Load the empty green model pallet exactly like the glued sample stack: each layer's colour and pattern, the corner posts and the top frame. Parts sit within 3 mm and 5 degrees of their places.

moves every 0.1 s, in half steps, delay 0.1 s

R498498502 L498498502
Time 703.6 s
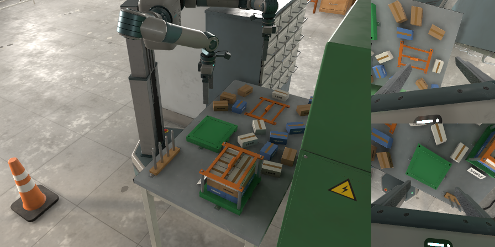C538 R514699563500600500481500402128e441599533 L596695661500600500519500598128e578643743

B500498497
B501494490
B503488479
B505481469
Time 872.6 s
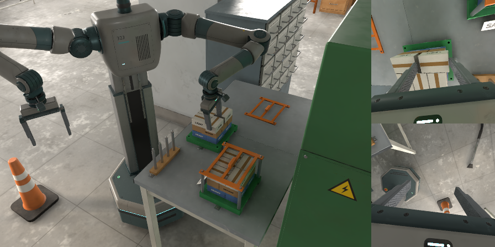C538 R352699488500600500411500455128e283599527 L521732554511598518448521417091e573650600

L506500510
L504500508
hold
hold
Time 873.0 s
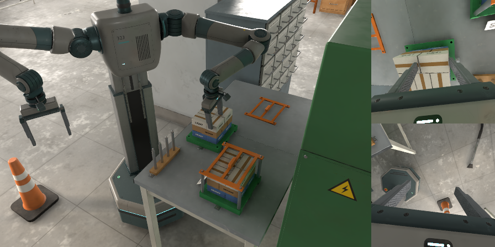C538 R352699488500600500411500455128e283599527 L522732556511598518448521417091e574650602

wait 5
L502500504
hold
hold
L500496500
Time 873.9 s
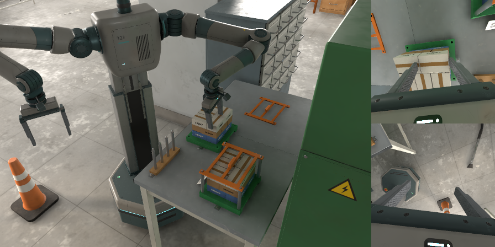C538 R352699488500600500411500455128e283599527 L523732556511598518448521417091e574650603

L496492496
L490484492
L480478490498500502500
L454474479496502502500
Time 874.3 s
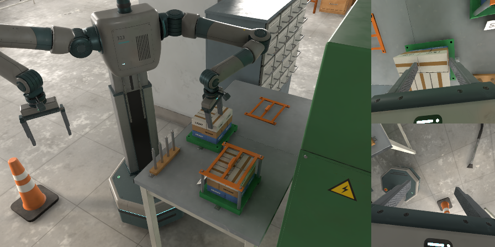C538 R352699488500600500411500455128e283599527 L522731556511598518449521417091e574649602

L426472467492502504488e475490438
L397474453490504506500
L377476443490504508463
L365478436490506508500
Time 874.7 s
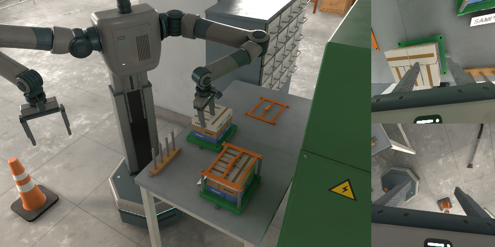C538 R352699488500600500411500455128e283599527 L510727550510599514447517417065e571648594

L359478434488506508483
L357480434488506508500e417506385
L359478436488504510500e413506393
L361480438488504510500e413502401
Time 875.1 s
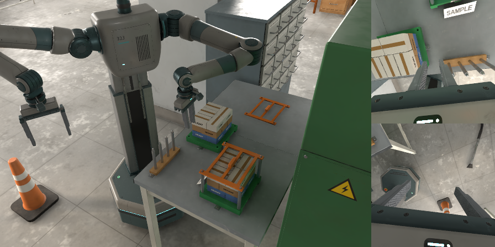C538 R351699488500600500411500455128e283599527 L488724538506599508444510418034e560650576

L367480440488504510500
L383486447488504508500
L402494457490504508500
L432504471
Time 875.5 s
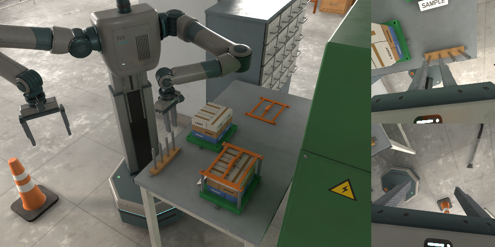C538 R351699488500600500411500455128e283599527 L468721528502600502442503419034e547650560

L458510484
L480510492
L492506498
hold
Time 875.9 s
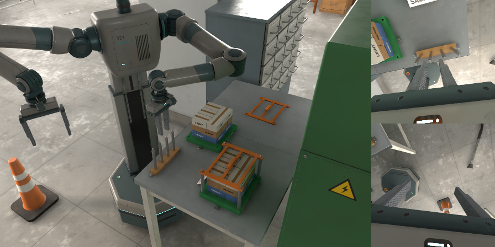C538 R352699488500600500411500455128e283599527 L461723525500600500441500419034e540652555

hold
hold
B499498504
B498492517
B496484534
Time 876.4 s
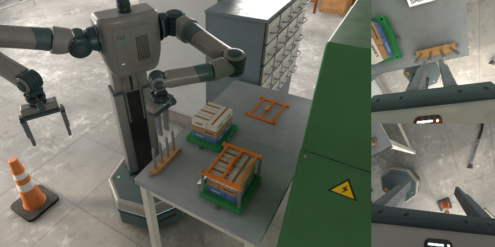C538 R352699488500600500411500454128e283599527 L461723525500600500442500419034e540652555

B495476550
B493471561
B493468567
B493468566
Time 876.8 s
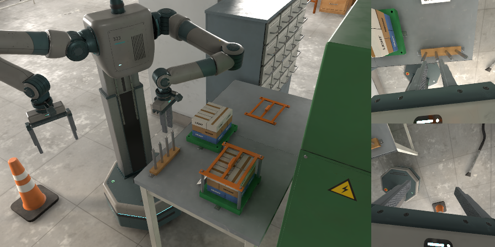C538 R364699477500600500419500441128e289599508 L466723531500600500455500411034e539652570

B494471560
B495477549
B496485534
B498493516
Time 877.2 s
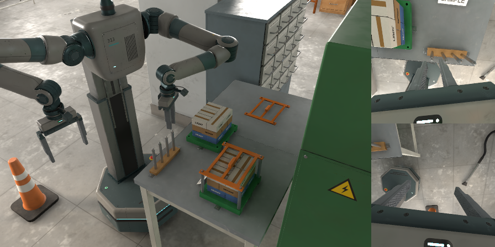C538 R378699467500600500430500428128e301599482 L469723538500600500471500404034e535652593

hold
hold
hold
hold
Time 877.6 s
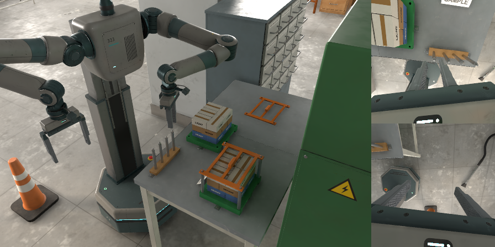C538 R379699468500600500431500428128e302599481 L470723539500600500472500404034e535652594

hold
L496516500
L496536500
L494560500
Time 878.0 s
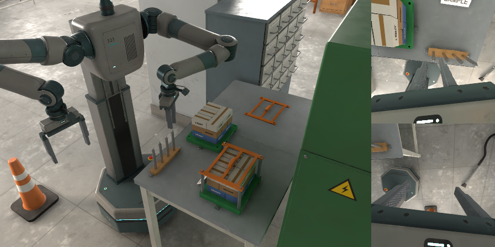C538 R379699467500600500431500428128e301599481 L469725538500600500471500404034e534654593

L496574500500502500500
L498574502
L500564502
L500546502
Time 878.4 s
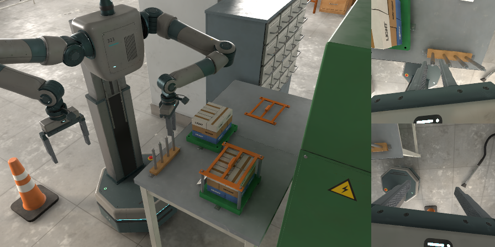C538 R379699467500600500431500428128e301599481 L469735538500600501471501404034e533659593

L500528502
hold
L500506504
hold
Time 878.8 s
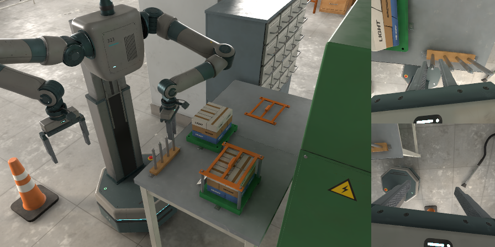C538 R379699467500600500431500428128e301599481 L469740538500600500471500404034e532664594

L500500504498500500466
hold
L500498502
hold
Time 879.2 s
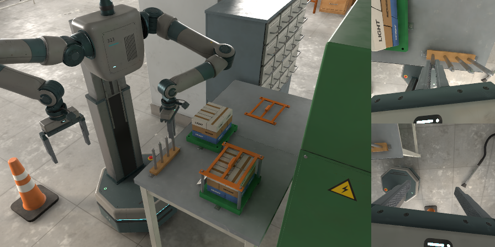C538 R379699467500600500431500428128e301599481 L469741538500600500471500404013e532664594

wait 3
L500488502
L500474502
L500446502
L500420502e506450490
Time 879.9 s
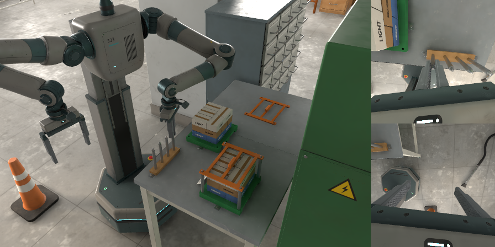C538 R379699467500600500431500428128e301599481 L469739538500600500471500404013e532663594

L500392504e508430488
L504372506500498500500e510416490
L518368514502496500500e520412506
L540374524502492500500
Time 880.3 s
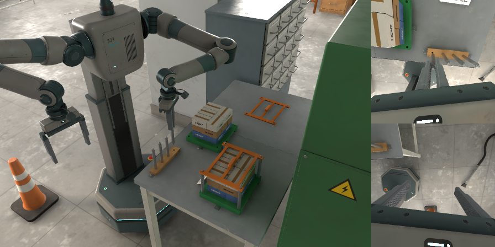C538 R379699467500600500431500428128e301599481 L469725538500600499471499404013e534654593

L568394539502488500500
L591412551500484500500
L609434561500480500500
L621448565500478500500
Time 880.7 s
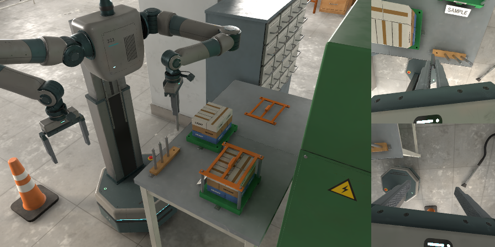C538 R379699467500600500431500428128e301599482 L480706543500600499478500403013e542640605

L625462567500476500500
L627472567500476500500
L629482569502476500500
L631488570502476500500e527488626
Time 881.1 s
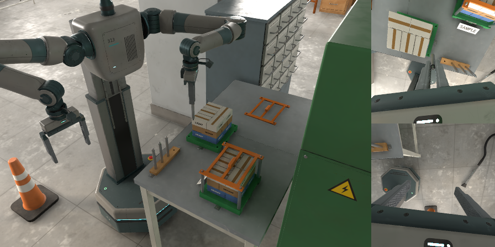C538 R379699468500600500431500428128e301599482 L497700553500600499489499401013e548638621

L631492570500476498500
L631492570500476498500
L631494570500476498500
L631494570500474498500
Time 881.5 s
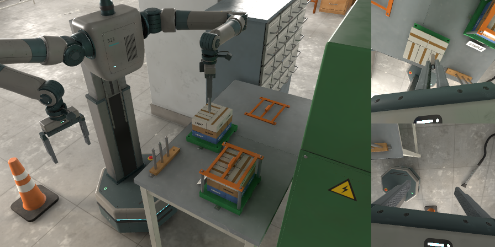C538 R379699468500600500431500428128e301599482 L517699563500600500502500400013e551636641

L629502569500476500500
L623508567500476498500
L609522559500480498500
L589536549500484498500
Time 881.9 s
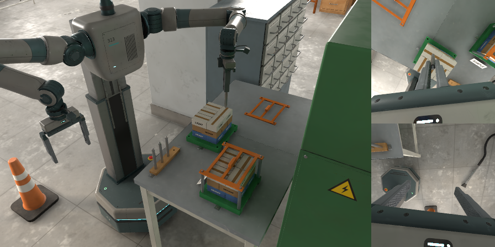C538 R379699468500600500431500428128e301599481 L538699574500600500515500401013e551637658

L560558533500488498500e496520534
L534578518e496530516
Re504500496 L514600508e498538504
L504612504e498544498
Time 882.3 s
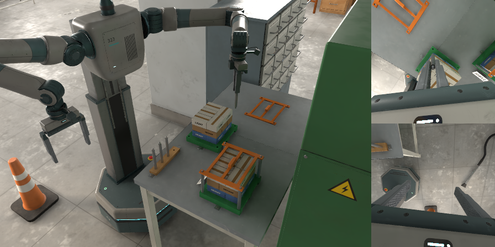C538 R379699468500600500431500428128e301599481 L549707580500600500523500403013e550640665

L500608504
L498592502
L498566502
L498546502
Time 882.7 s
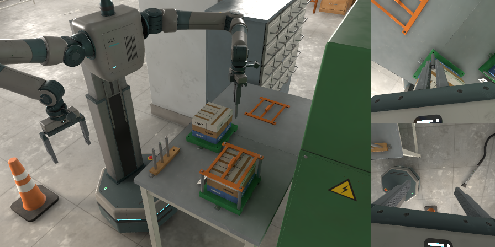C538 R379699468500600500431500428128e301599482 L550725580500600500523500403013e550648665

L498524502
hold
hold
hold
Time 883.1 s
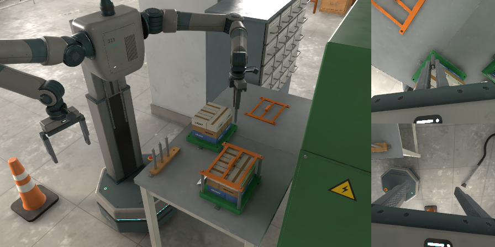C538 R379699468500600500431500428128e301599482 L550730581501600500523500403013e550650665

L500498502
hold
L500500502
L498504502
L498508500500502502500
L498512500
L498512500
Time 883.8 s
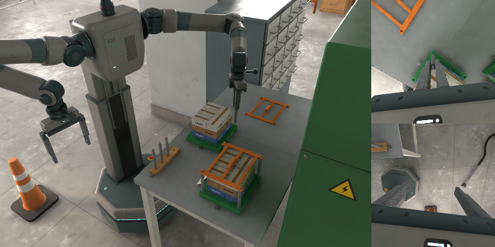C538 R379699468500600500431500428128e301599482 L550730581500600500523500403013e550650665

L498514500
L498514502
L498514502
L498514502
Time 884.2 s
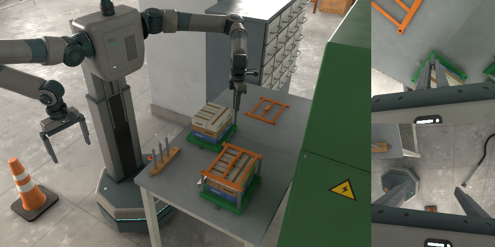C538 R379699468500600500431500428128e301599482 L550733580500600500522500403013e549651664

L498514502
L500514502
L500514502
L500512502
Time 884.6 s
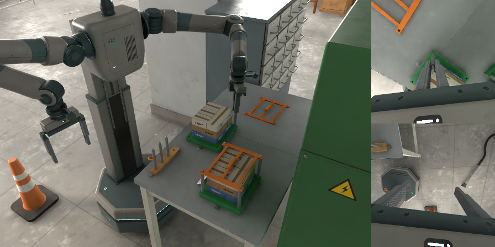C538 R379699468500600500431500428128e301599482 L550735580500600500522500403013e549652664

L498508502
L498504502
hold
hold
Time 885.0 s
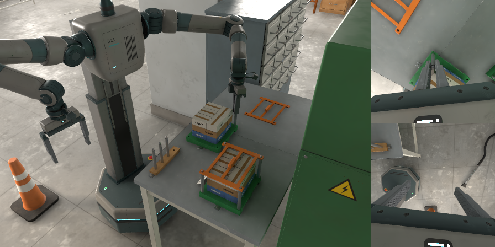C538 R379699468500600500431500428128e301599482 L550737580500600500522500403013e549653664

L500500502500500500515
hold
L500500502
hold
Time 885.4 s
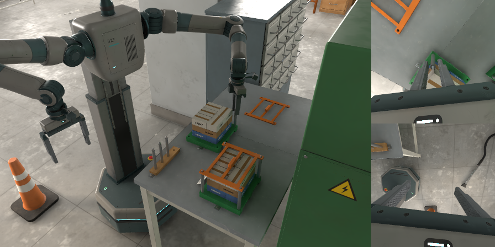C538 R379699468500600500431500428128e301599482 L550737580500600500522500403028e549653664

L498496502
L498486502
L498472502
L498448500
L490430498500504500500
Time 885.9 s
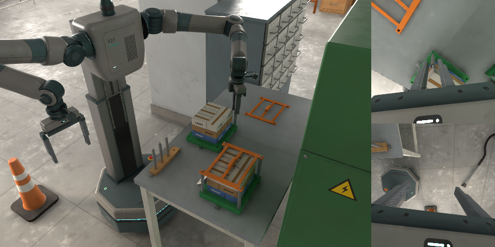C538 R379699468500600500431500428128e301599482 L550735580500600500522500403028e549653664

L470422486500512500500
L446428471500522500500
L419442455500534500500e507480442
L399460443500542500500e507484426
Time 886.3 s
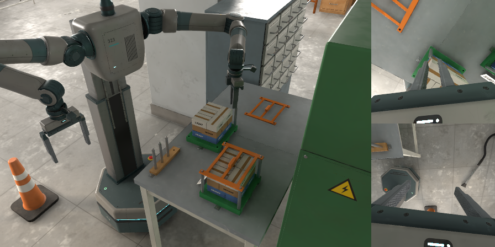C538 R379699468500600500431500428128e301599482 L545724577500600500515500401028e550649663

L385476435500548500500
L379488433500550500500
L377496433500552500500
L379502433500552500504
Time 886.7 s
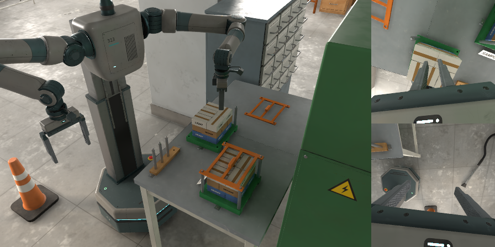C538 R379699467500600500431500428128e301599481 L527720567500600500490500401028e551647650

L379506433500552500500
L379508435500552500500e479508378
L377510435500552502500
L377510433500552502505
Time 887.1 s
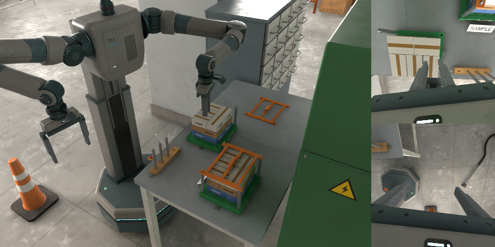C538 R379699467500600500431500428128e301599481 L508721555501600500462500408032e549649632

L379510433500552502500
L379510433500552500500
L379510433498552500500
L379510435498550500500
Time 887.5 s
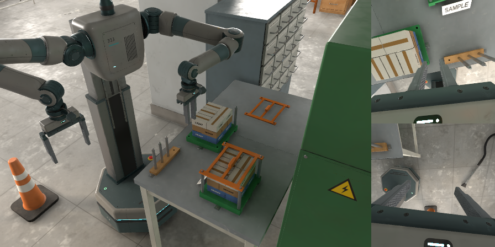C538 R379699467500600500431500428128e301599481 L489723544501600501437501422034e544651612

L383510437498548500500
L389510441498546500500e433506393
L403512447498540502500
L422516457498534502500
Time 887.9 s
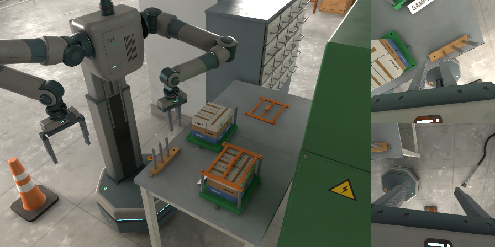C538 R379699467500600500431500428128e301599481 L469725532501600500417501444034e532653589

L446518471500524502500
L468518486
L484512494
L494506500498502500500
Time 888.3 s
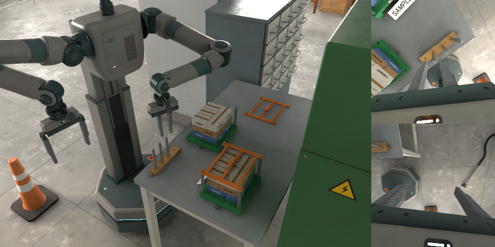C538 R379699467500600500431500428128e301599481 L463728528500600500412500452034e527654583

hold
hold
hold
L500512502
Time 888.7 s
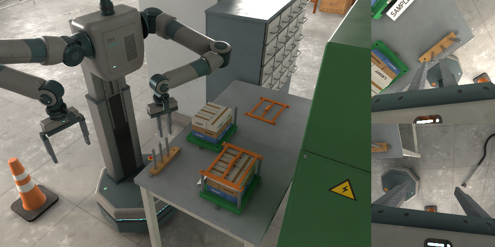C538 R379699468500600500431500428128e301599481 L462729528500600500412500453034e527655583

L502524502
L502542502
L502550502
L502550504
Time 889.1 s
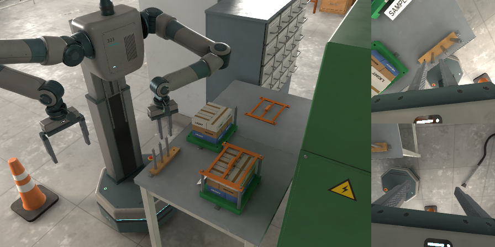C538 R379699467500600500431500428128e301599481 L462733527500600500412500453034e526657583

L500544502
L500532504
L500520502
hold
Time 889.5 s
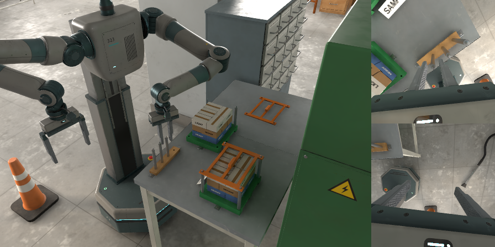C538 R379699467500600500431500428128e301599481 L463740527500600500412500453034e526662584

hold
hold
L500498504500500500466
hold
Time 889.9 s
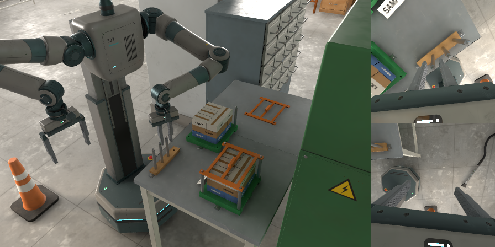C538 R379699467500600500431500428128e301599481 L463741527500600500412500453017e525663584

hold
L500498502
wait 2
L500488502
L500474504
L506450504
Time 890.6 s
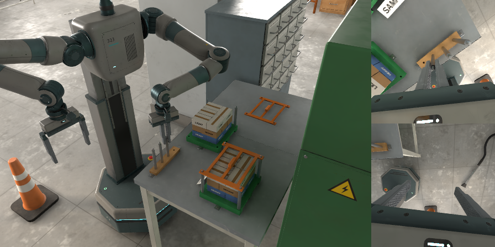C538 R379699467500600500431500428128e301599481 L463740527500600500412500453013e526662584

L516432506500502500500
L544424509500506500500
L574428515500510500500
L606444519500514500500
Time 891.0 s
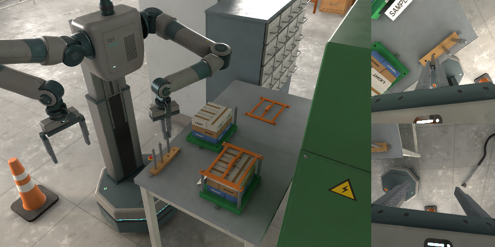C538 R379699467500600500431500428128e301599481 L465732528500600500411500454013e528657585

L626462523500516500500
L638478524500516500500e559466587
L644490526500518500500
L646496524500518498500
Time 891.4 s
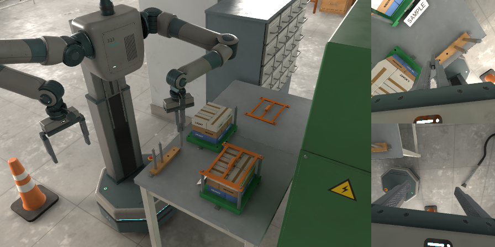C538 R379699468500600500431500428128e301599481 L483725531500600500408500461013e537651597

L646500526500518498500
L640504524500516498500
L634508524500516500500
L614514521500514500500
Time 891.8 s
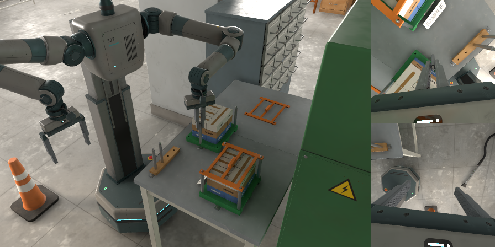C538 R379699467500600500431500428128e301599481 L505725535500600500405500470013e544648610

L592522517500512500500
L560524513
L536524508
hold
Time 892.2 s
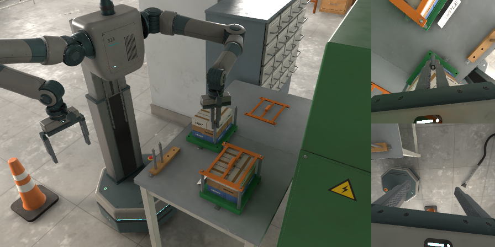C538 R379699468500600500431500428128e301599481 L522728537500600500403500477013e546649618

hold
hold
hold
hold
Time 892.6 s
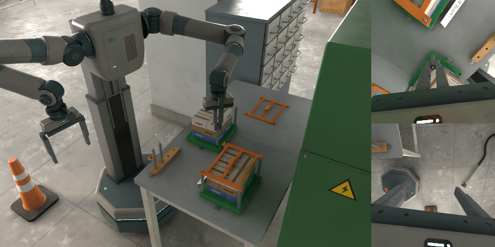C538 R379699467500600500431500428128e301599481 L524730538500600500403500477013e546650619

hold
L500502504
L500506504
L500510506498500500500
L502512508
L500512508
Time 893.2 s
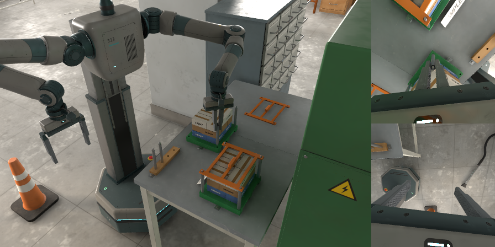C538 R379699467500600500431500428128e301599481 L524731538500600500403500477013e546650619

L500514506
L500514504
L500514502
L500514502
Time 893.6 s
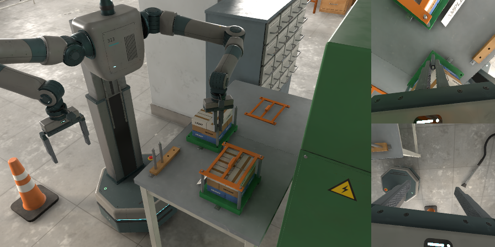C538 R379699468500600500431500428128e301599481 L524733539500600499403500477013e546652620

L500514502
L500514502
L500514502
L500512504
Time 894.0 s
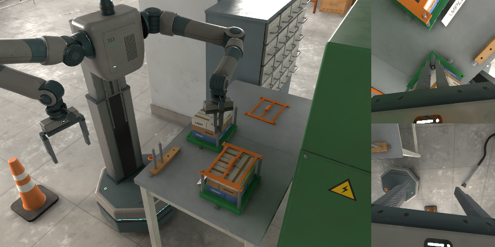C538 R379699467500600500431500428128e301599481 L524736538500600499403500477013e546653620

L500508504
hold
hold
L500502502500500498515
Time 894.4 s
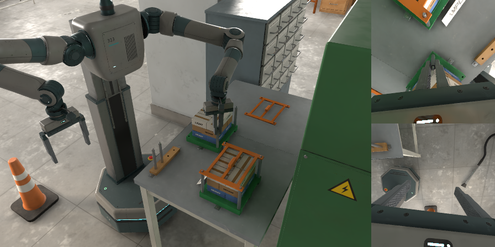C538 R379699467500600500431500428128e301599481 L524737538500600499403500477013e546654620

hold
L500502502
hold
L500496504
L500484504
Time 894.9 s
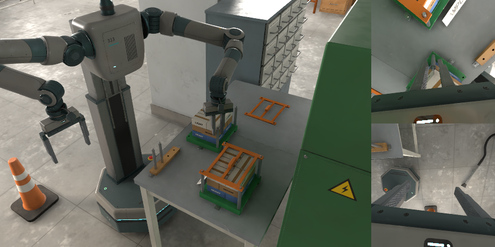C538 R379699467500600500431500428128e301599481 L524738538501600500403501477028e546654619

L500468504
L498444502500502500500
L488426500500506502500
L466420494500514502500e500456482
